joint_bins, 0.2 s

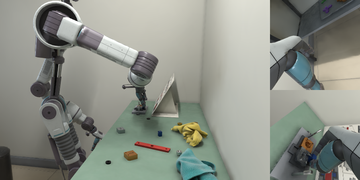R joints 74 18 -104 102 25 -49 36, 546 188 836, 28 -9 -96, 38 92 3, 3, tips 22 42 153, 24 74 155, 9 56 79. L joints -25 13 -5 88 -19 -23 26, 217 303 445, -6 16 -99, -100 -1 6, 119, tips 22 14 152, 30 -130 154, 6 -130 154. Torso joints 564. Camera 182 -1447 1281, 17 97 -20, 98 -18 0

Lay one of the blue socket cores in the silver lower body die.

126 127 127 128 121 124 129 0 128 128 128 128 128 128 128 128 128 128 128 128 128 128 128 128 255 128 128 128 128 128 128 128 128 128 128
